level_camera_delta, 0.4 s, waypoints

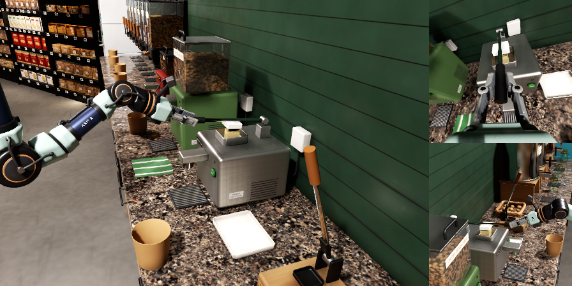R -65 351 937, 82 43 38, 31 21 -93, 22. Camera 644, 1 42 91, 100 -3 0

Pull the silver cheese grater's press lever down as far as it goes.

R499530501501497498490
